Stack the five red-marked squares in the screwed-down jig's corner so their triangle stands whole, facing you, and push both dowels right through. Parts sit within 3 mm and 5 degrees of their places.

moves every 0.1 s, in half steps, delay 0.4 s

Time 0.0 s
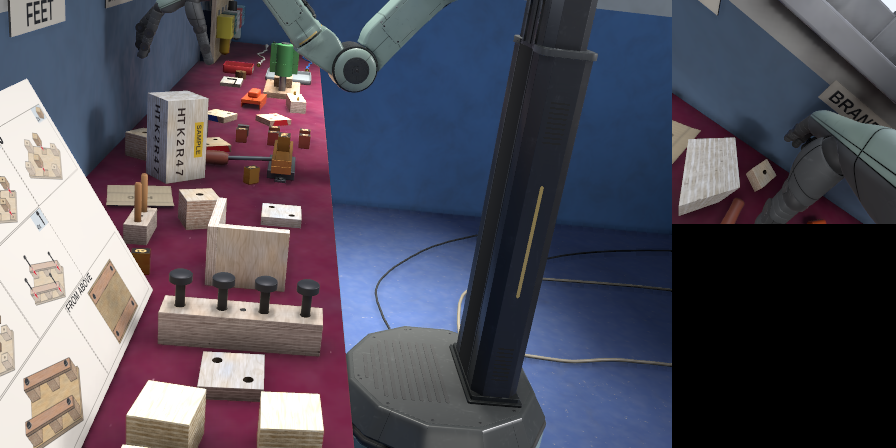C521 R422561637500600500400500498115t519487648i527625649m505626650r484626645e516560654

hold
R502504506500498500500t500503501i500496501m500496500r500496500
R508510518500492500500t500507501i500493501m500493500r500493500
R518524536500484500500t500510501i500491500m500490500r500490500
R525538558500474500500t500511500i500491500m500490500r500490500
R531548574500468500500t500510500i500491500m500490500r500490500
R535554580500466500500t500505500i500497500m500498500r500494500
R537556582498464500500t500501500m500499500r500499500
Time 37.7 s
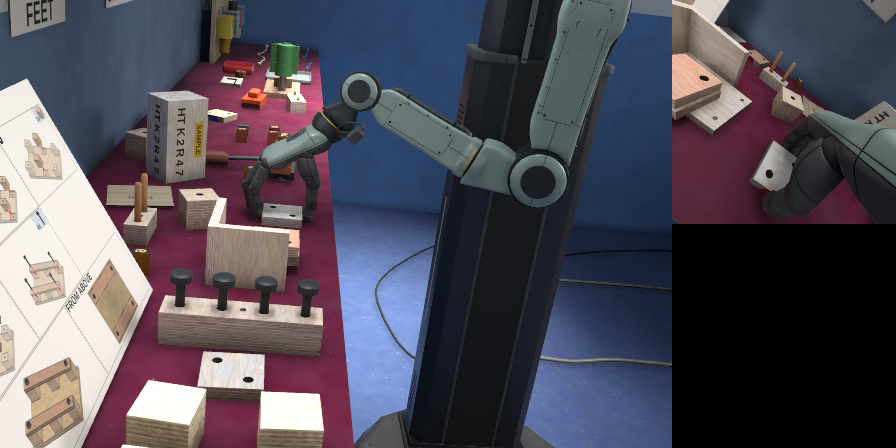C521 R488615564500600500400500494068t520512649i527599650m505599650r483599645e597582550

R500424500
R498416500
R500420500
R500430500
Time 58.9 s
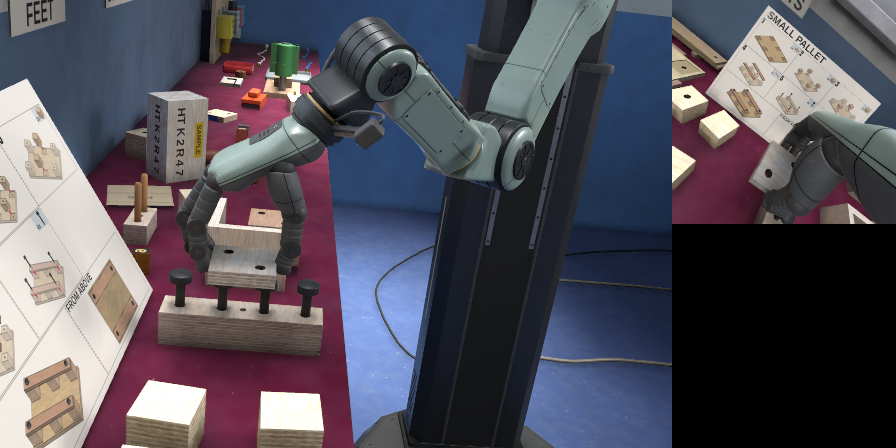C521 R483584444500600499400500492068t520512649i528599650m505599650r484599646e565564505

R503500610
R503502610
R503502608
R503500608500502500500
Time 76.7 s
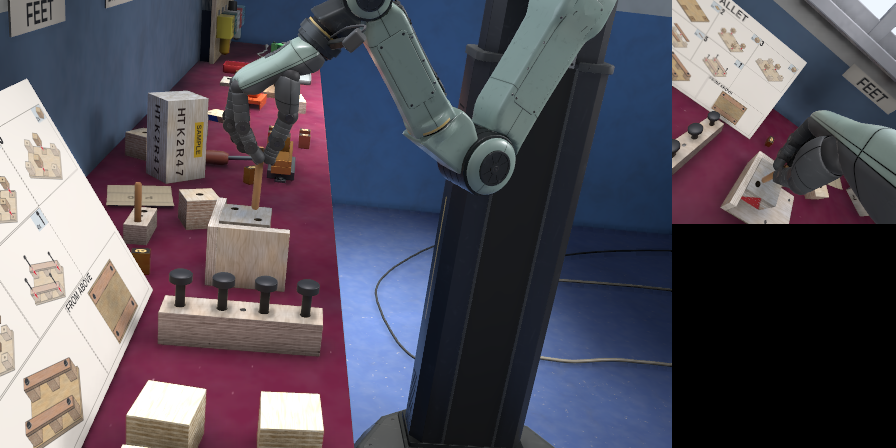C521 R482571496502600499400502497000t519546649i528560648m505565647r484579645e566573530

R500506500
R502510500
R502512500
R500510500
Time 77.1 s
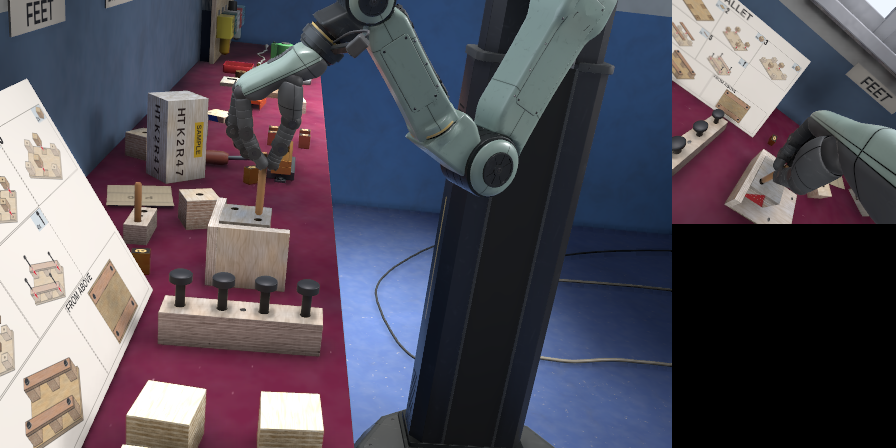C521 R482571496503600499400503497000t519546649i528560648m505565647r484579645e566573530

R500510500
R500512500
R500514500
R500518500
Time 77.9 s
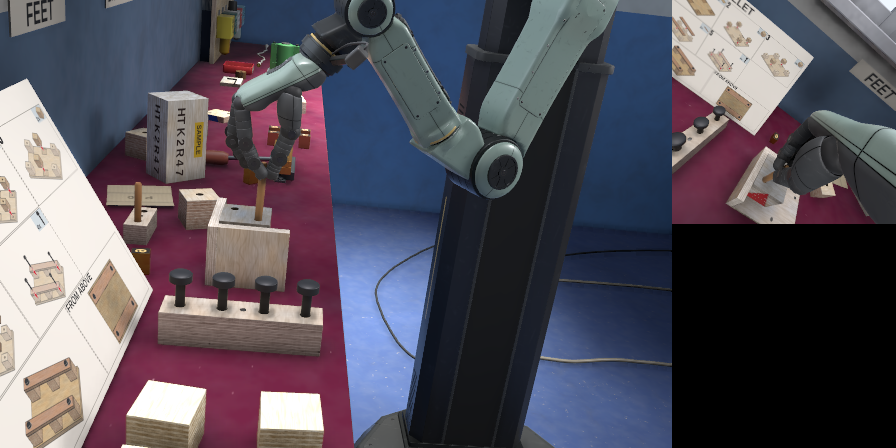C521 R482576496503600499400503497000t519546649i528559648m505565647r484579645e569574531

R500514500
hold
hold
hold
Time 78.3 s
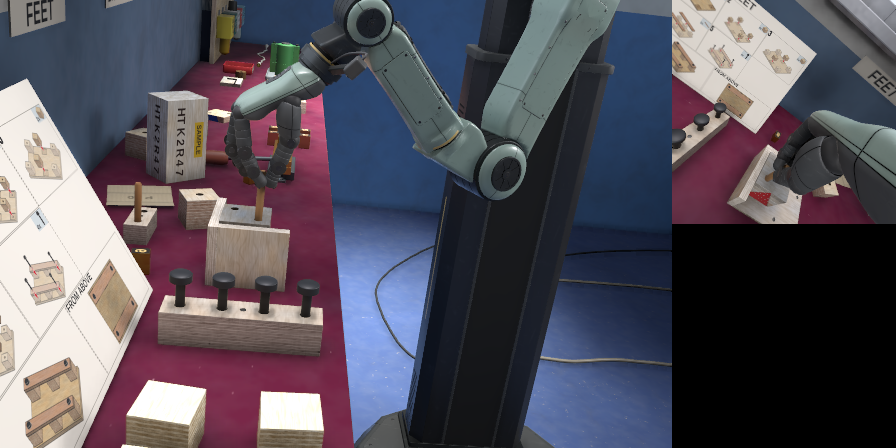C521 R482579496503600500400503497000t519546649i528559648m505565647r484579645e571575532

Rt498501499i500502500m500496498
Rt500499500i500499500m500499500
Ri500501500m500501500r500501500
hold
Rt500500499i500502500m500502500r500502500
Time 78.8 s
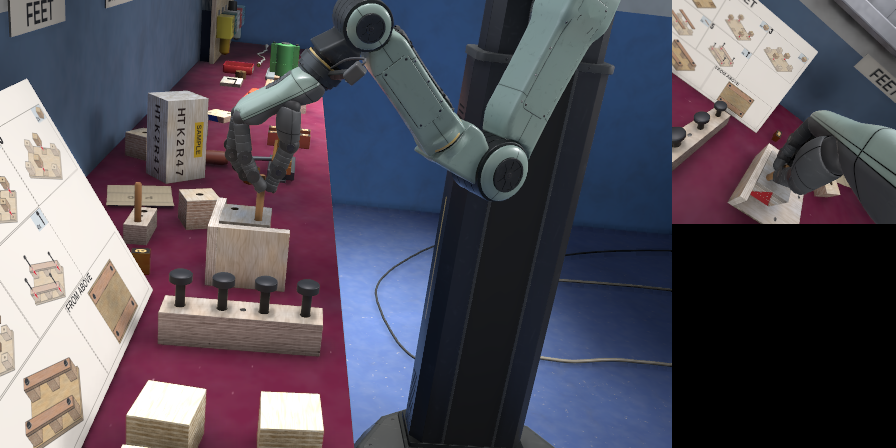C521 R482580496503600499400503497000t519546649i528559648m505565647r484579645e571575532

Rt500499500i500502500m500502500r500502500
Rt500495500i500507501m500506501r500505500
R500500500t500492500i500515502m500512502r500508500
Ri500516502m501512502
Ri500509501m501506501r500503500
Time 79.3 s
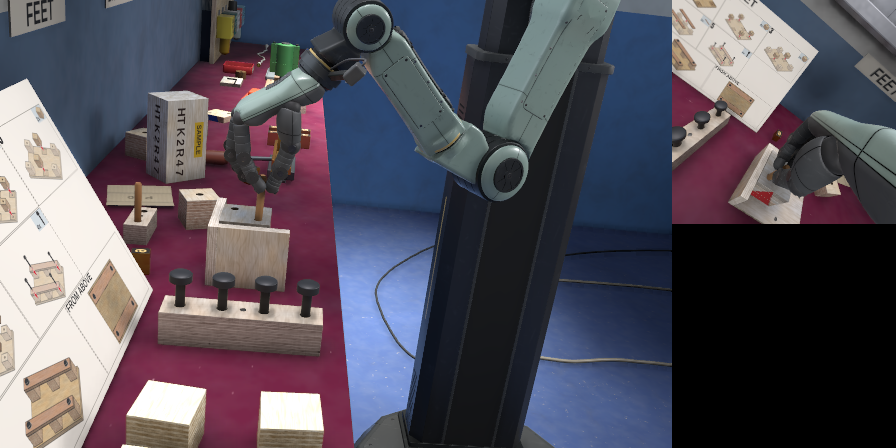C521 R482580496503600499400503497002t519543649i528561648m504567647r484582645e571575532

Rm501500501r500499500
Ri500499500m500497500r500498500
R500494500m500498500r500497500
R500486500
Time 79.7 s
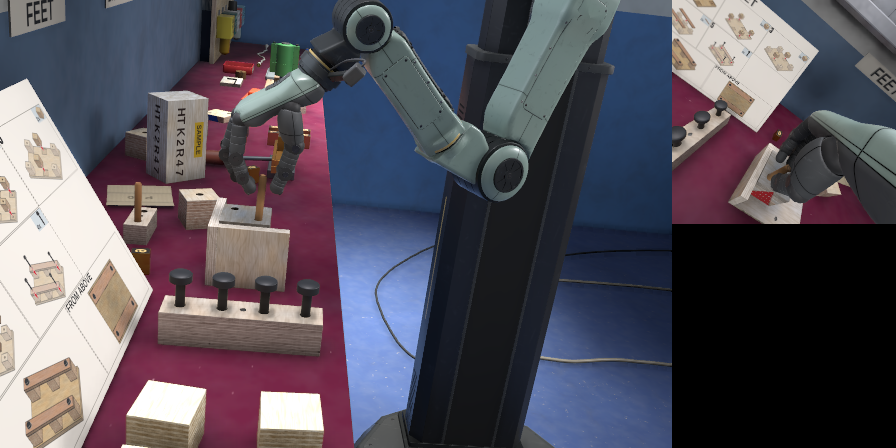C521 R482580496503600499400503497023t519536649i528577650m505579649r484589645e571575532

R500472500500500502500r500497500
R500458500500500504500
R502454500r500497500
R502462500502500502500r500497500
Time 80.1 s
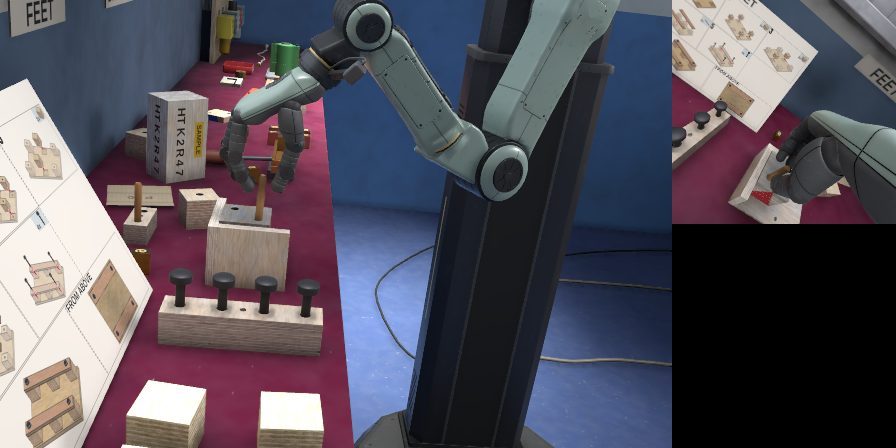C521 R482579496503600499400503497022t519536649i528576650m505577650r484586645e570575532

R500474500r500497500
R500488500r500497500
R500494500
Rr500498500
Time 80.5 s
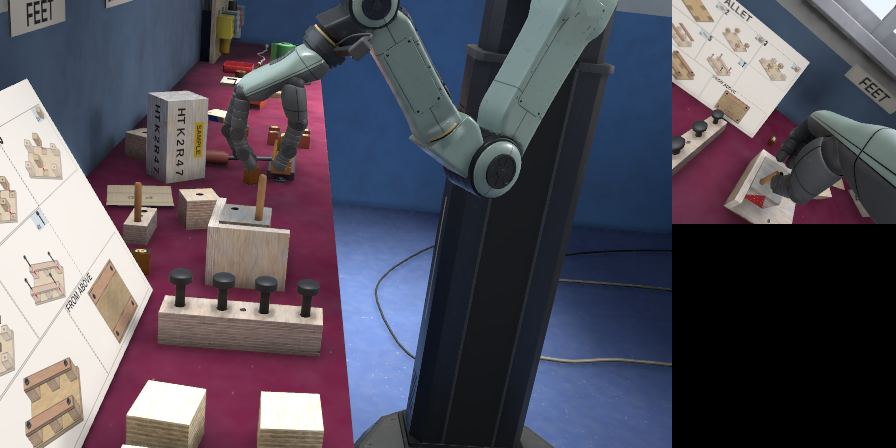C521 R482569496500600500400500497022t519535649i528576650m505577650r484582645e566573529

Rr500498500
Rr500498500
hold
hold
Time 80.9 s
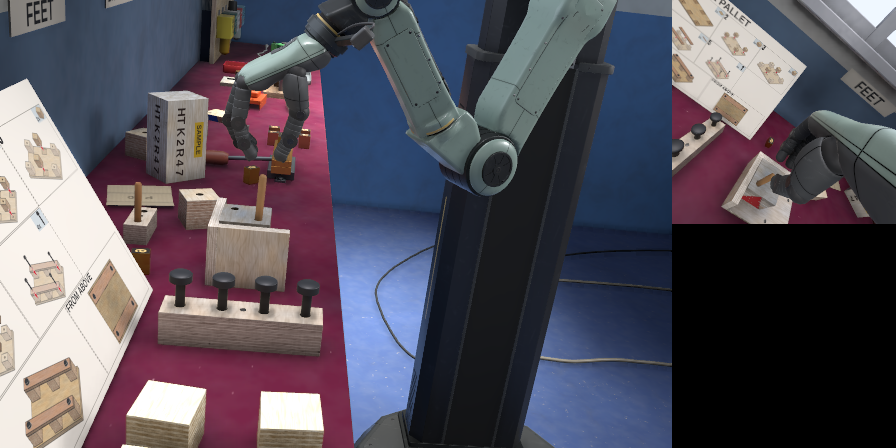C521 R482568496500600500400500497022t519536649i528576650m505577650r484578645e565573529

R488500502500500502500
R476502504
R474506506
R480510506
R490516502
R498522498
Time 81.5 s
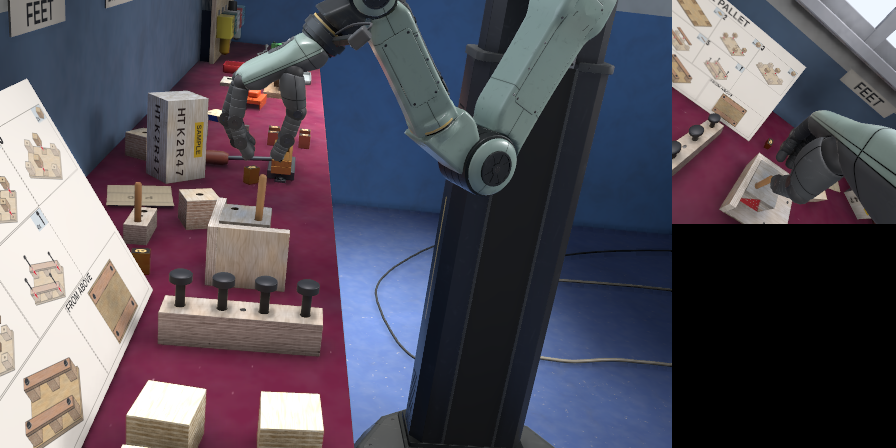C521 R479568497500600500400500497022t519536649i528576650m505577650r484577645e564572529

R502524498
R500526500
R498530500
R500534500
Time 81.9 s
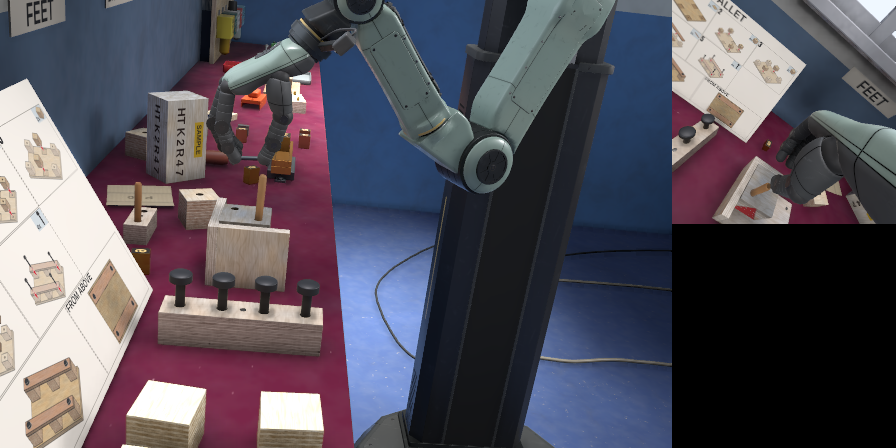C521 R477572497500600500400500497022t519536649i528576650m505577650r484577645e564572530

R502542498
R500546498
R500546500t501499500
R500546502
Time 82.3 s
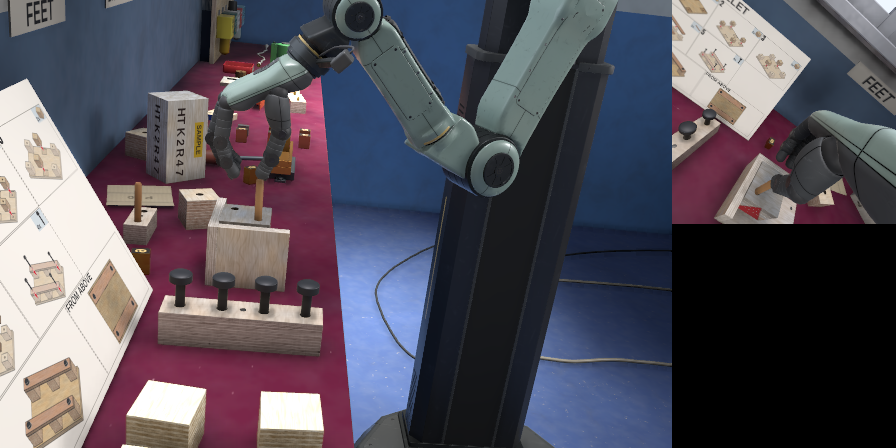C521 R477578497500600500400500497021t519536649i528576650m505577650r484577645e568574531

R500538500
R500530500
R500526500
R500522500
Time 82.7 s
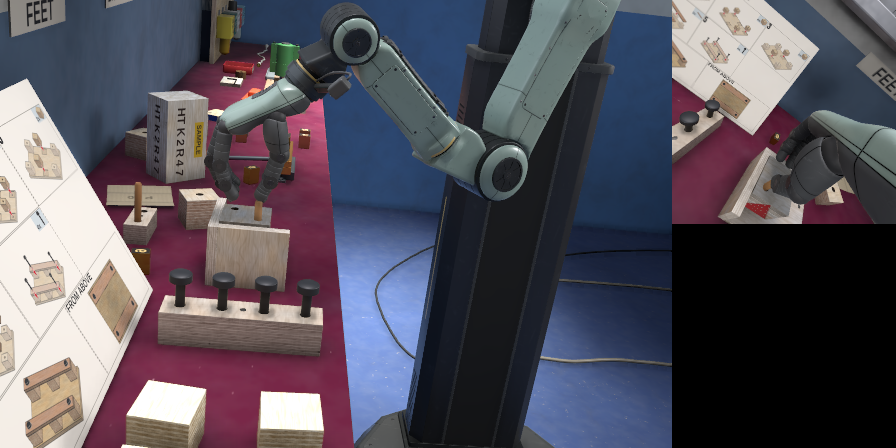C521 R477586497500600500400500497022t519536648i528576650m505577650r484577645e572576533

Rt501500501
hold
hold
R500524500
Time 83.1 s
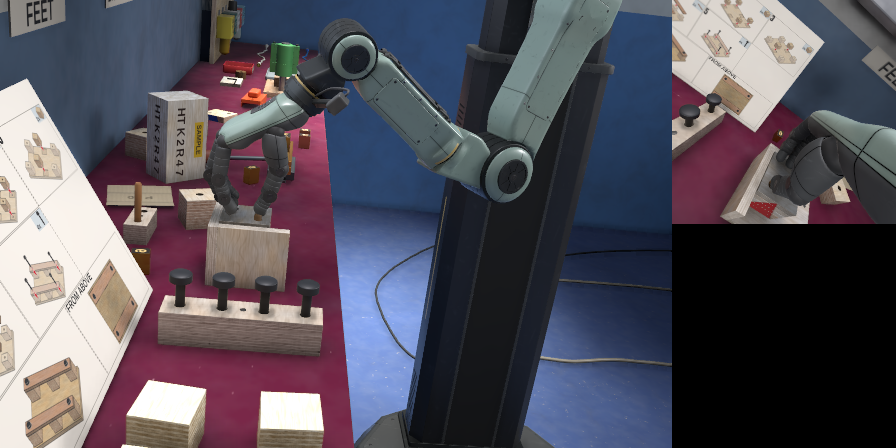C521 R477589497500600500400500497022t519536648i528576650m505577650r484577645e573576534

R500526500t502499501
hold
hold
R498522500
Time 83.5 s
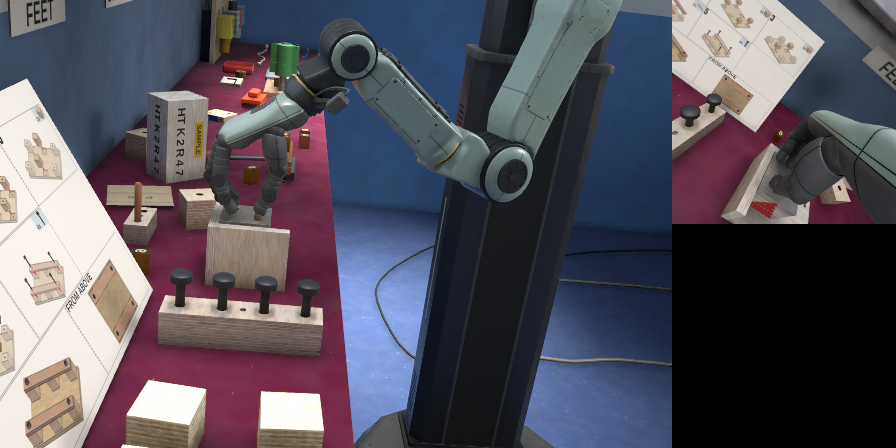C521 R477589497500600500400500497022t519536649i528576650m505577650r484577645e573576534

R500516500
R500510500t503499501
R500502500
R500494500
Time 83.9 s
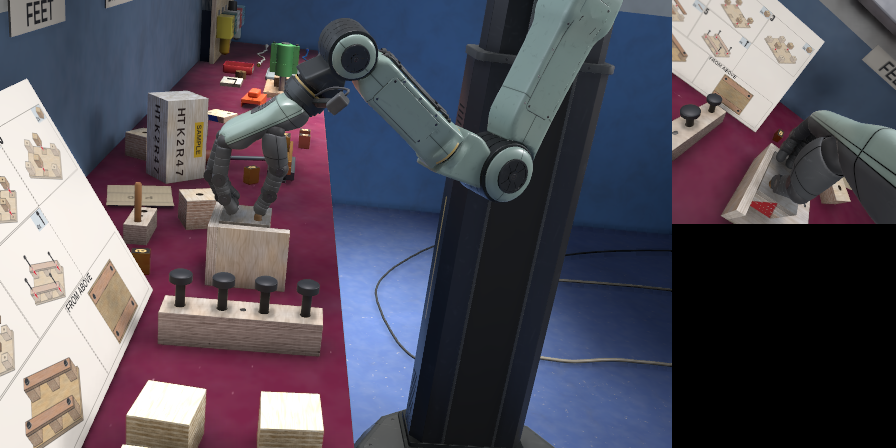C521 R477589497500600500400500497022t519536649i528576650m505577650r484577645e573576534

R500484500
R494472504t500499500
R482468512t499500499
R462480524t498501499
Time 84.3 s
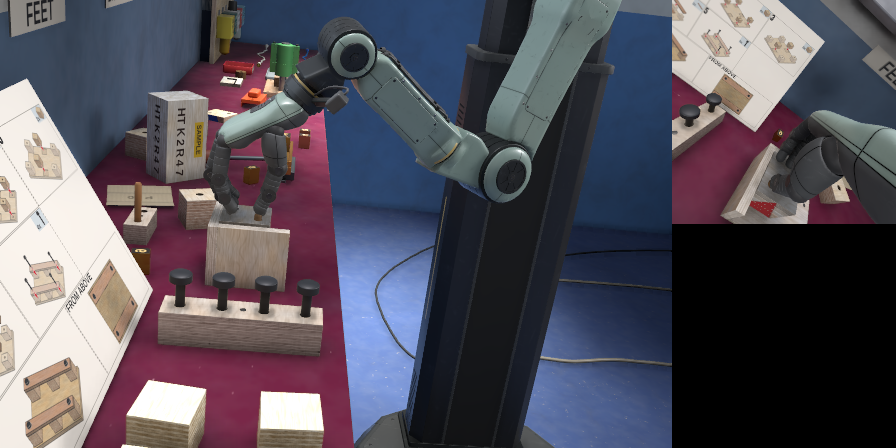C521 R477588497500600500400500497023t521535650i528576650m505577650r484577645e573576534

R440494535
R424502545
R415500549
R413500551
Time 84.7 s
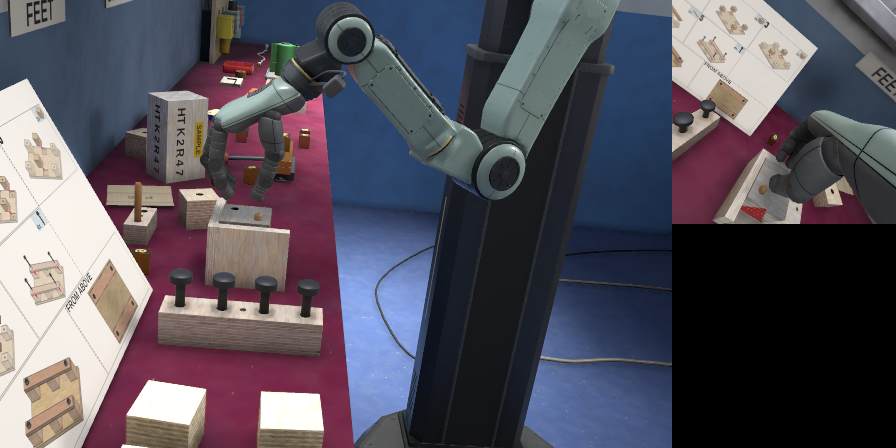C521 R470583501500600500400500497022t520535649i528576650m505577650r484577645e568574533

R413502551
R413502551
R415502549
R430514543
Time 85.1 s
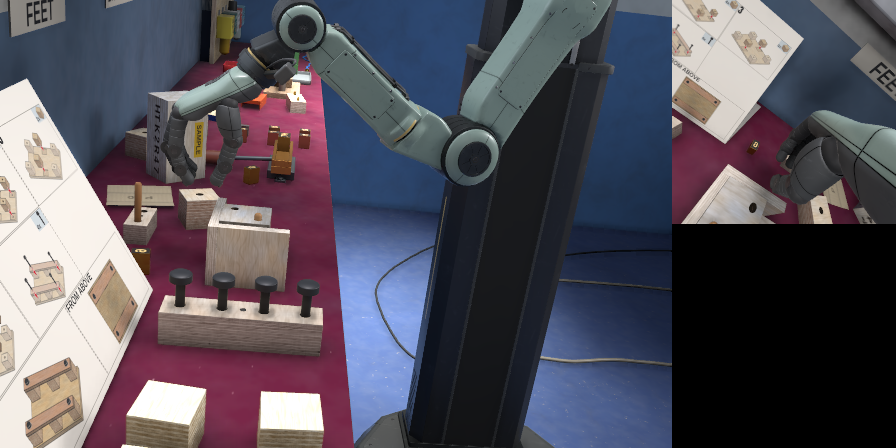C521 R452584512501600500400501497022t519536649i528576650m505577650r484577645e556569535

R448526533
R470536518
R488540506
R498540500
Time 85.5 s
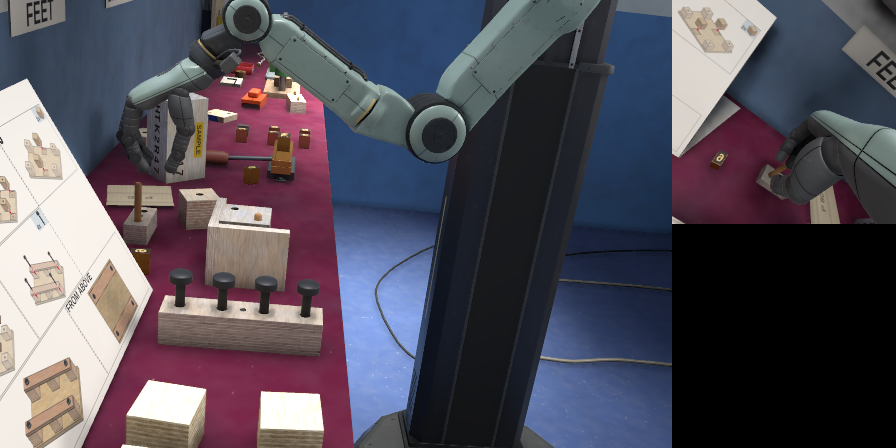C521 R436585521501600500400501497022t519536649i528576650m505577650r484577645e544562539

R500532498
R500520498
R502510500
hold
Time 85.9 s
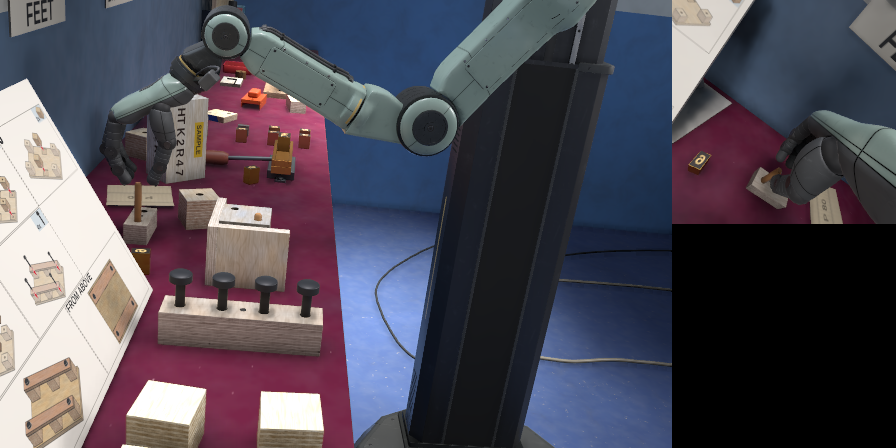C521 R432593524500600500400500497022t519536649i528576650m505577650r484577645e543562540

hold
R500500500
hold
hold
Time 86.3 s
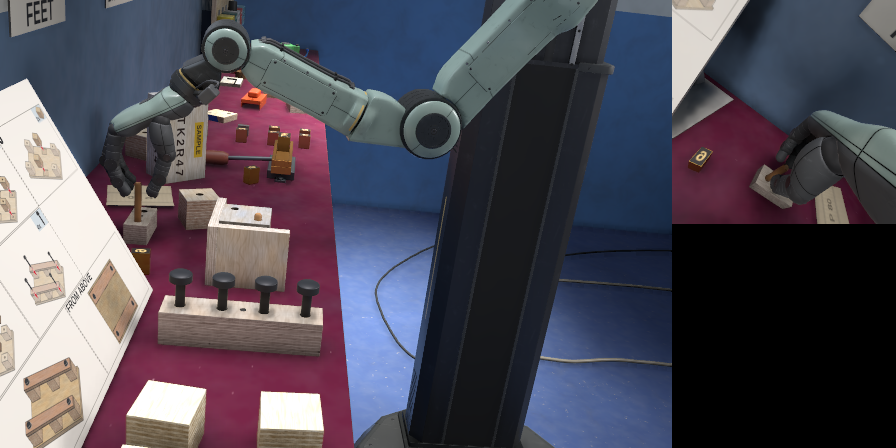C521 R432596524500600500400500497022t519536649i528576650m505577650r484577645e544563540

hold
Rt500506500i500496500m500495499
hold
Rt500506500i500496500m500495499
Rt501507500i500496500m500495499
Ri500495499m500495499
Ri500494499m500495499
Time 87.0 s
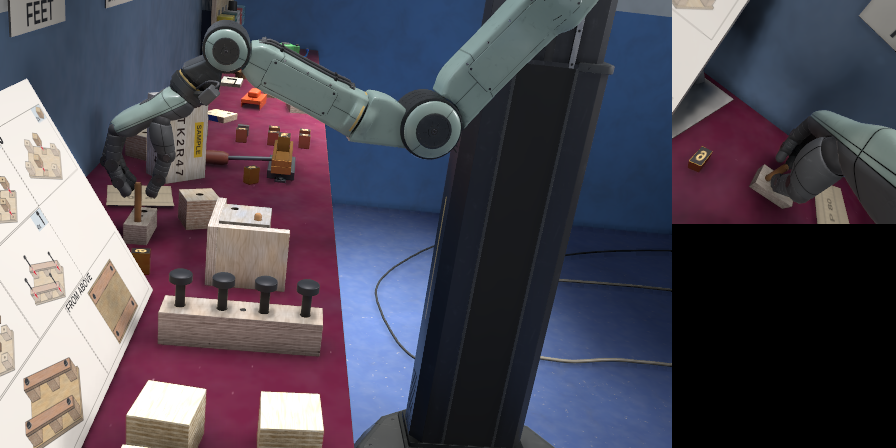C521 R432596524500600500400500497014t519540649i528573650m505573649r484577645e544563540

Ri500494498m500495499
Rt499502499i499494498m500495498
Rt499504499i499493498m500494498
Rt499507498i499494498m501494498
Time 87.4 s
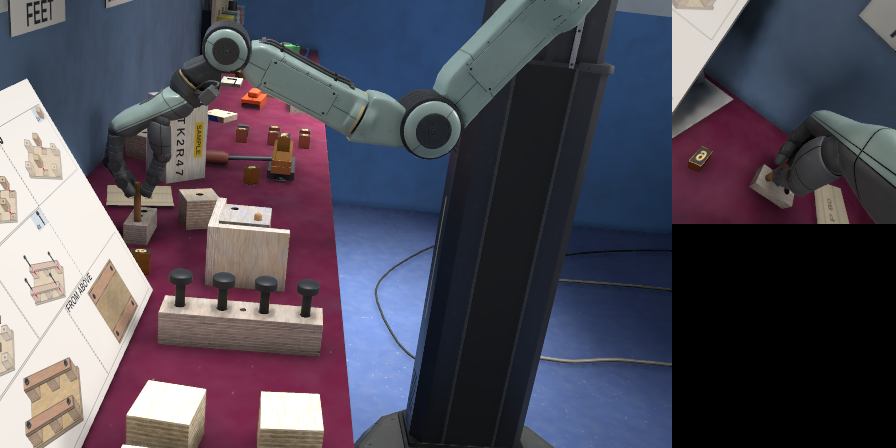C521 R432596524500600500400500497003t520545649i528567649m505567648r484577645e544563540

Rt499510497i500493497m501494497
Rt499512497i500492497m501493496
R500498500t499513496
R500490500
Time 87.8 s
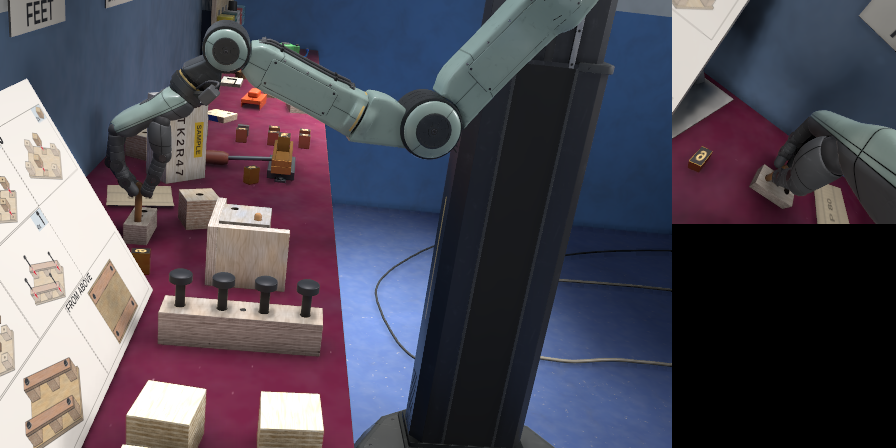C521 R432596523500600500400500497000t520544649i527563648m506564647r484577645e544563540

R500482500
R500472500
R500462500
R500456500t497504499i499497498
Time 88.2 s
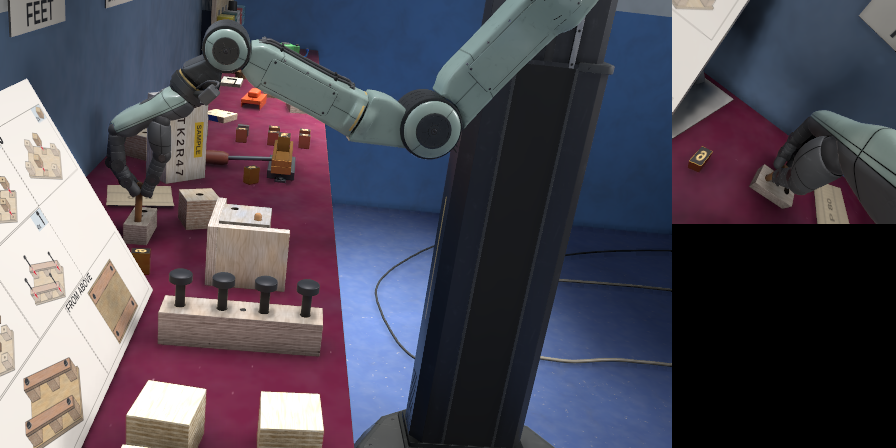C521 R432596524500600500400500497000t520545649i528562648m506564647r484577645e544563540

R500456500t497505498i499496498
R500460500t497508497
R500470500t498511496i499494497
R500482500t499514495i499493497
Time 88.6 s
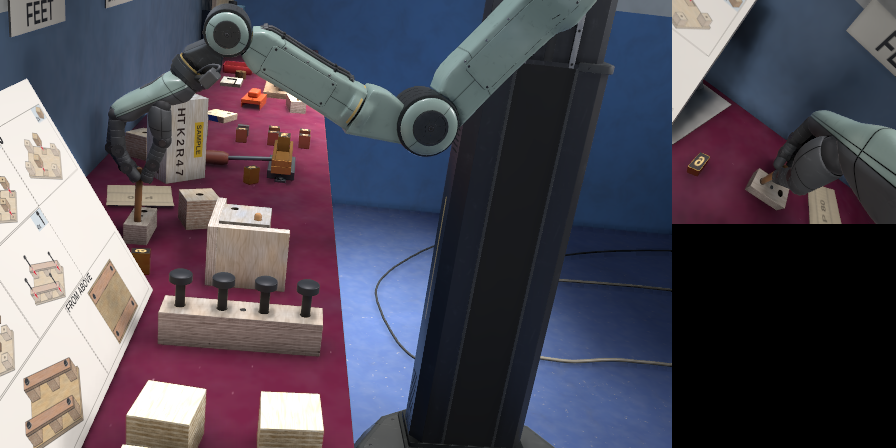C521 R432588524499600500400499497000t520544649i527562648m506564647r484577645e542561540

R500492500t499516495m500495497
hold
hold
hold
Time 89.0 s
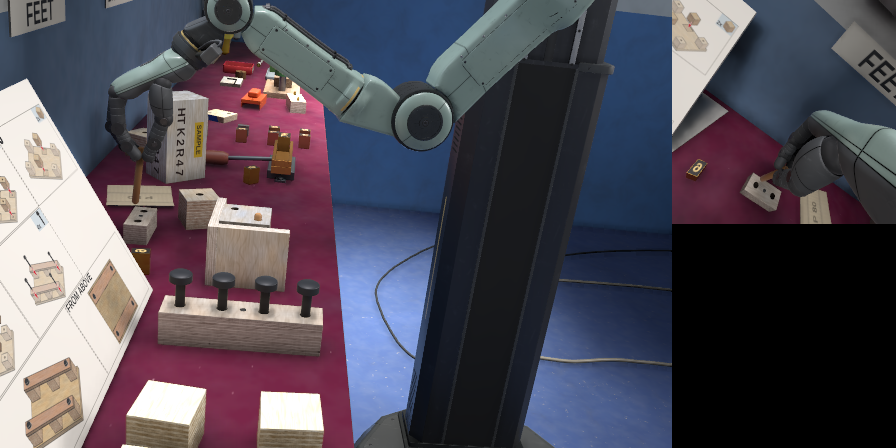C521 R432581524499600500400499497000t518543649i526561647m506563647r484577645e540559540

R500486500
R500470500
R502452500
R508444498
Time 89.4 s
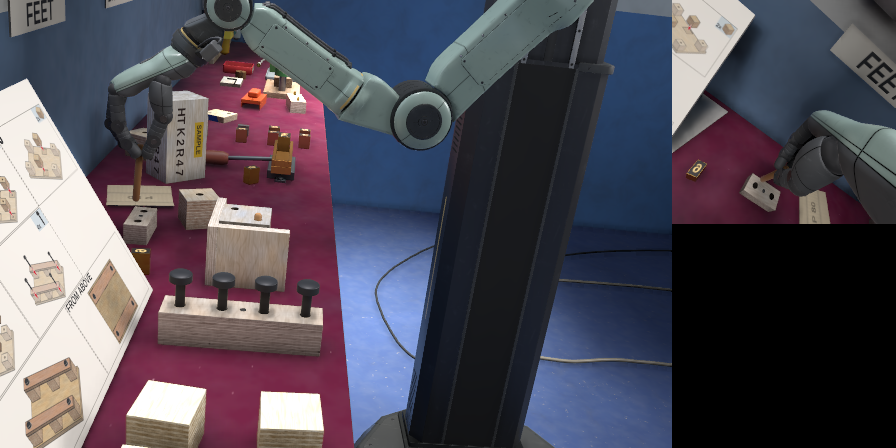C521 R432581524500600500400500497000t517545649i526561647m505565647r484577645e540559540

R526456488500500498500
R546478476502500496500
R570492465506500496500
R588498457506500494500
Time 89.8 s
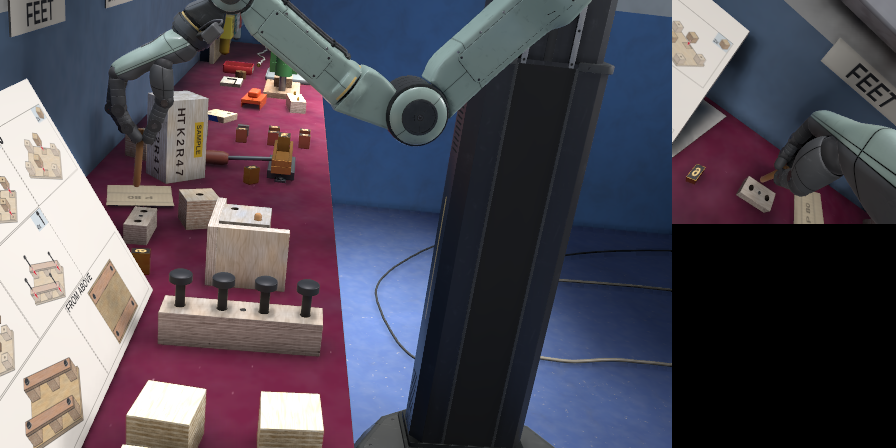C521 R432571523499600500400499497000t517545649i526561647m505565647r484577645e537557539

R598502453506500494500
R596502455506500494500
R588502459506500492500
R576504463506500492500
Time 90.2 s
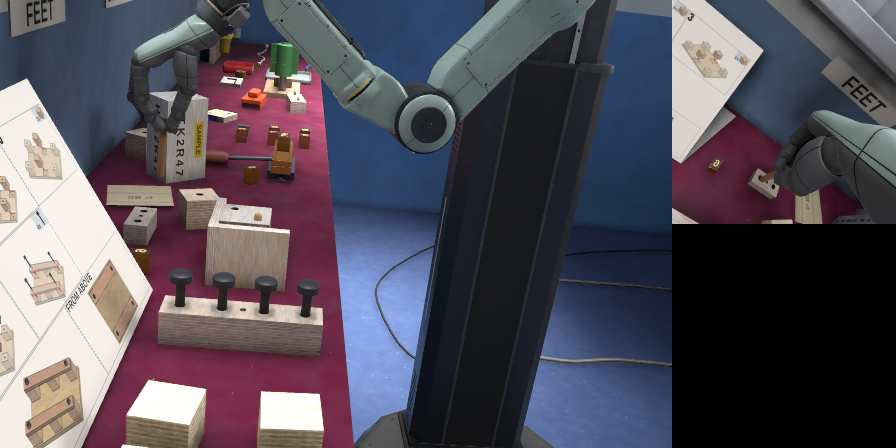C521 R450568515502600503400502497000t517545649i526561647m505565647r484577645e543562535

R558512473
R538516482502500496500
R520514492
R504506496
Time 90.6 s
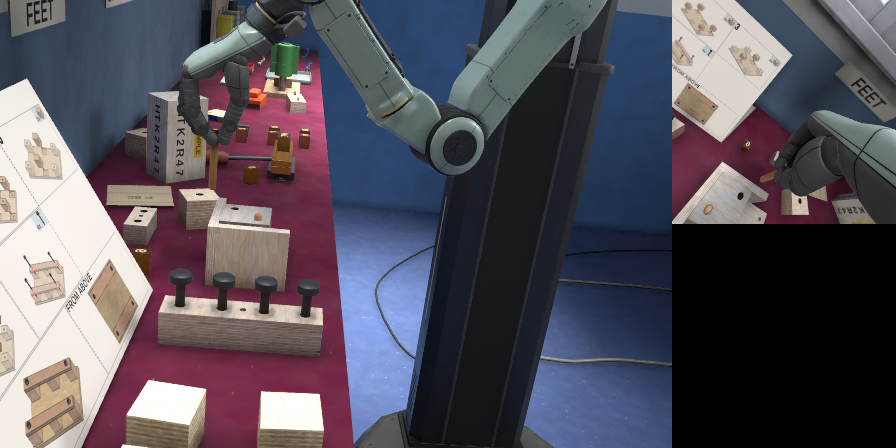C521 R467568507505600507400505497000t517545649i526561647m505565647r484577645e553567530

hold
R500502500
hold
hold
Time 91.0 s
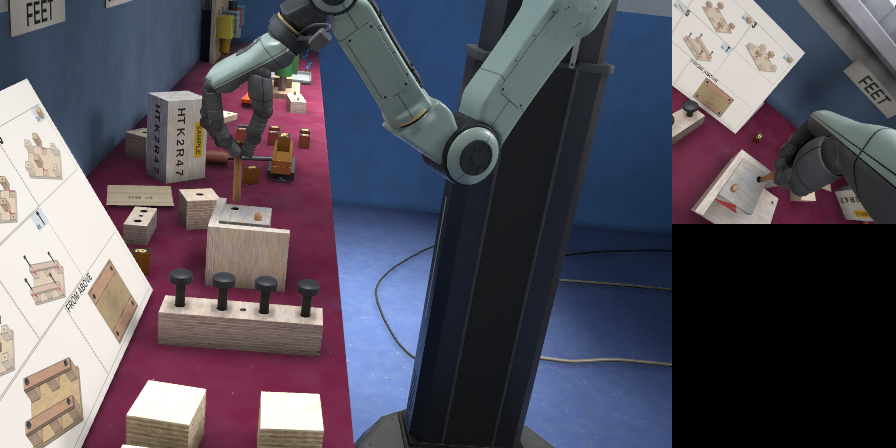C521 R472571505507599508400507497000t517545649i526561647m505565647r484577645e557569529

hold
R500504502498500502500
R502510504496500504500
R502512504496500502500
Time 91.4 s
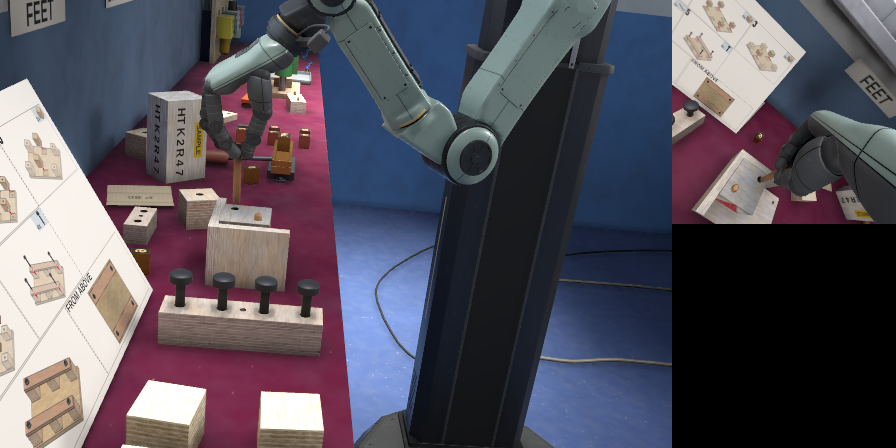C521 R472571505507599508400507497000t517545649i526561647m505565647r484577645e557569530

R500510500
R500510500
R500512500
R500514500
R502516500
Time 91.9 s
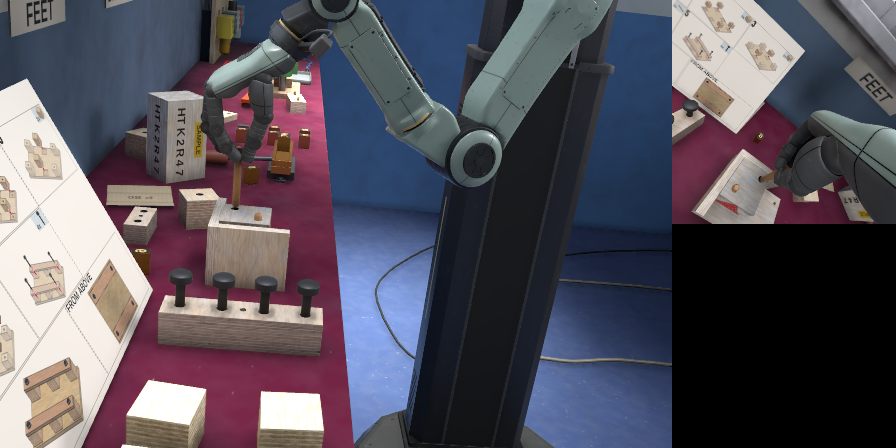C521 R472573505505600506400505497000t517545649i526561647m505565647r484577645e559571531

R502518500
R500522500
R500522500
R500518500
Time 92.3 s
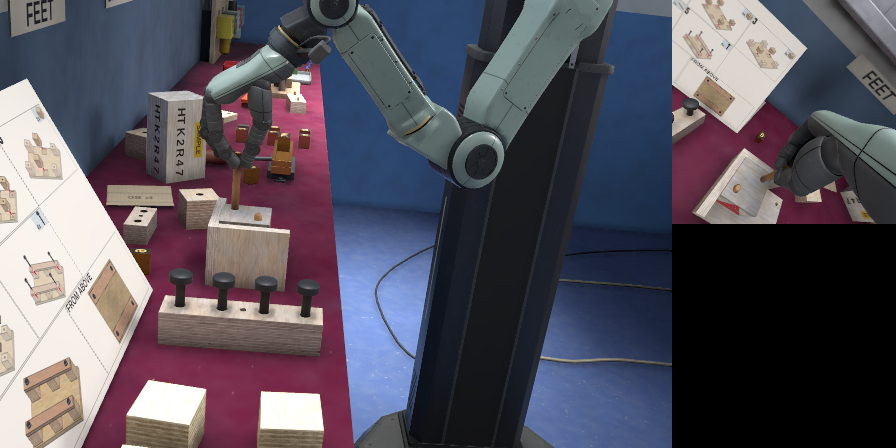C521 R472576505505600506400505497000t517545649i526561647m505565647r484577645e561571532

hold
hold
hold
Rt500501500i500497499m500497499
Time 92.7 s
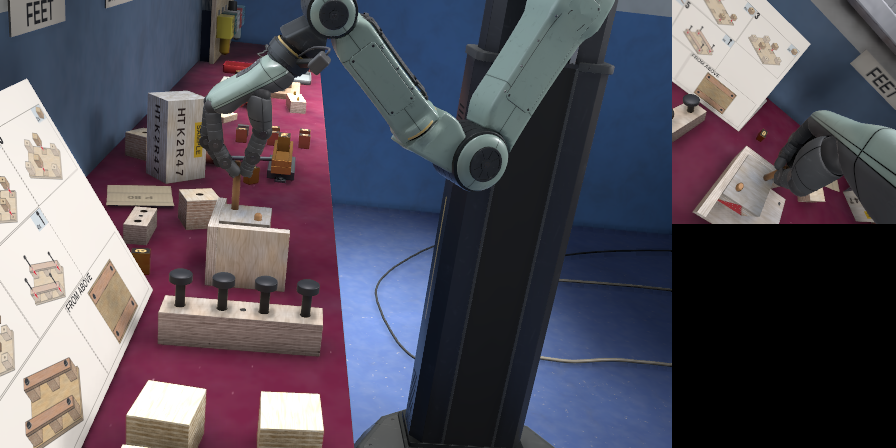C521 R472579505505600506400505497000t517545649i526561647m505565647r484577645e563572532

Rt500501500i500499500m500499500
Rt500500499i500501500m500501500r500501500
Rt500500499
Ri500502500m500502500r500502500
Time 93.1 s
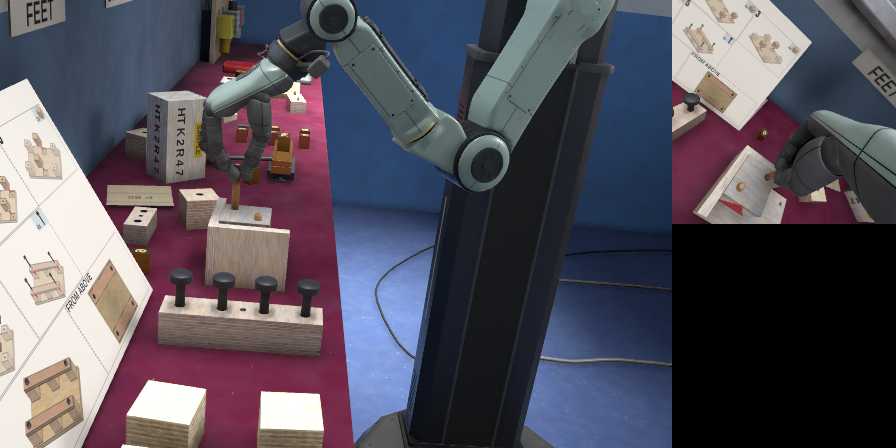C521 R472580505505600506400505497000t517543649i526560647m505565647r484577645e563572532

Rt500499500i500503500r500502500
Rt500496500i500507501m500505500r500505500
Rt502490500i500515502m500512501r500508500
Rt502492500i501516503m500513502r500507500
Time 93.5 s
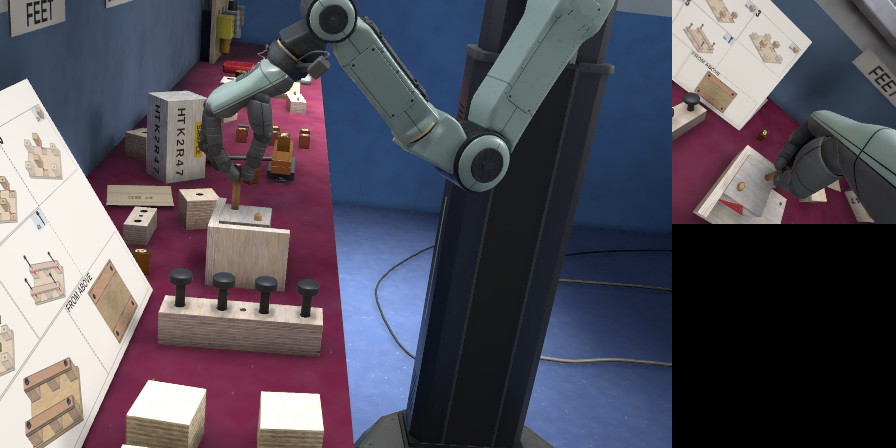C521 R472580505505600506400505497003t517542649i526561647m505567647r484579645e563572532

R500500500i501509502m500507502
Rt501499500m500501501r500500501
Rt501500500r500498500
R500494500498500502500r500497500
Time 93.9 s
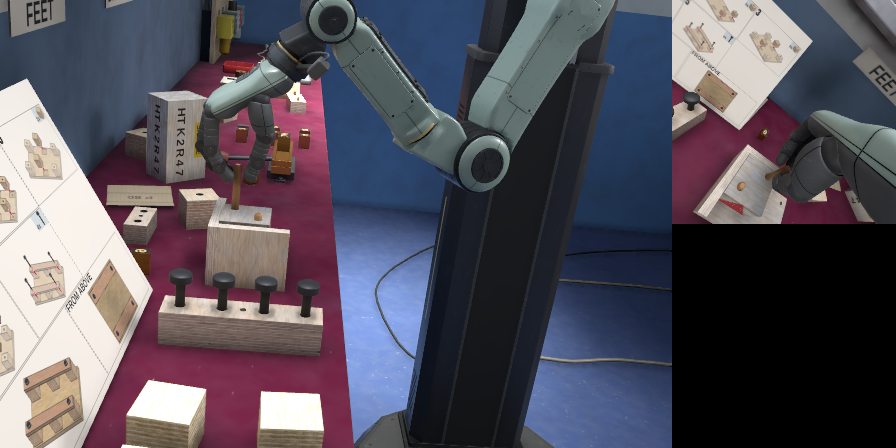C521 R472580505505600506400506497024t518534649i526576649m505578649r484586645e563572532

R500486500r500497500
R502474502496500504500r500497500
R502458502494500506500
R502454502494500506500r500498500
R500460500496500504500r500497500
